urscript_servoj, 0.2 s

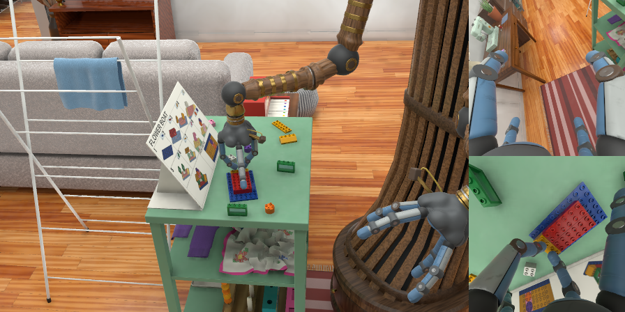R joints 4 9 -2 84 0 -93 18, 595 -273 809, 0 1 -100, 94 -35 0, 11, tips 0 -15 178, 146 0 158, 0 15 178, -143 0 160. L joints 20 3 28 109 43 -90 36, 589 492 1042, 71 -27 -65, -29 -95 8, 195, tips 0 110 179, 110 0 179, 0 -110 179, -110 0 179. Torso joints 566. Base. Camera 1195 1073 1869, -33 -75 -57, -90 44 -7
servoj([0.0709, 0.1515, -0.0264, 1.4658, 0.0050, -1.6226, 0.3161]) # right
rq_move(241) # right
set_thumb([0.000, -0.015, 0.178]) # right
set_index([0.146, 0.000, 0.158]) # right
set_middle([0.000, 0.015, 0.178]) # right
set_ring([-0.143, 0.000, 0.160]) # right
servoj([0.3442, 0.0567, 0.4905, 1.9011, 0.7582, -1.5674, 0.6311]) # left
rq_move(0) # left
set_thumb([0.000, 0.110, 0.179]) # left
set_index([0.110, 0.000, 0.179]) # left
set_middle([0.000, -0.110, 0.179]) # left
set_ring([-0.110, 0.000, 0.179]) # left
set_torso([0.566])
set_base([0.000, 0.000, 0.0000])

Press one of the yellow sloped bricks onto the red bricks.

servoj([0.0707, 0.1540, -0.0261, 1.4395, 0.0052, -1.5995, 0.3159]) # right
rq_move(240) # right
set_thumb([0.000, -0.016, 0.179]) # right
set_index([0.146, 0.000, 0.157]) # right
set_middle([0.000, 0.015, 0.179]) # right
set_ring([-0.147, 0.000, 0.157]) # right
